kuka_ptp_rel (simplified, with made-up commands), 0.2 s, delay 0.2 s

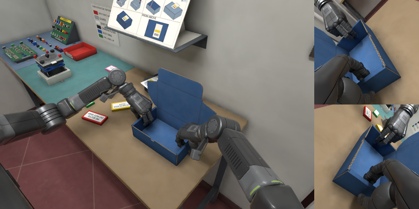R joints 86 40 -93 86 110 -48 -53, 534 -105 48, 12 4 -99, 8 100 5, 17, tips 17 32 123, 23 64 125, 6 65 124, -10 41 54, -22 41 52. L joints 53 25 -34 79 76 -86 -62, 546 122 44, 12 -4 -99, 1 100 -4, 17, tips 15 -29 124, 23 -61 124, 6 -61 123, -10 -43 56, -22 -41 52. Torso joints 252. Base. Camera 121 -313 643, 59 49 -64, 62 -79 -3

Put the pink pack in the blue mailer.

R: PTP_REL {A1 0.60, A2 0.50, A3 1.08, A4 0.45, A5 0.45, A6 -1.01, A7 0.35}
R: GRIP(25.6)
R: SET_thumb({thumb_x -0.9, thumb_y -1.2, thumb_z 0.3})
R: SET_ring({ring_x 0.5, ring_y -0.8, ring_z 2.8})
L: PTP_REL {A1 0.83, A2 0.01, A3 0.62, A4 0.23, A5 0.80, A6 -0.75, A7 0.69}
L: GRIP(24.7)
L: SET_middle({middle_x 1.0, middle_y -0.8, middle_z 0.6})
L: SET_ring({ring_x 0.0, ring_y 1.4, ring_z 3.2})
